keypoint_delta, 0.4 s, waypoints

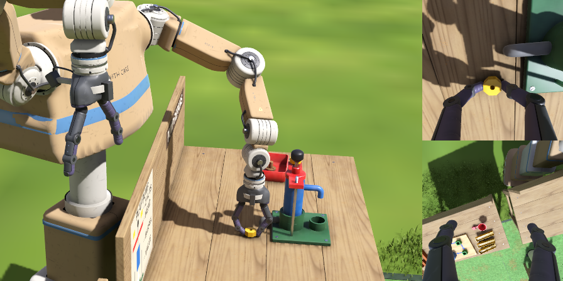R -186 506 1109, 3 100 -1, 44 0 90, 126, tips 0 -74 146, 0 74 147. L 149 1016 1718, 0 100 0, 99 0 -12, 26, tips 0 21 146, 0 -21 146. Base. Camera 1034, 1 40 92, 100 -3 0

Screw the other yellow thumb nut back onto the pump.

R500500500500500500500500500 L502468500484500503515500497t500485495i500521492 B500500500
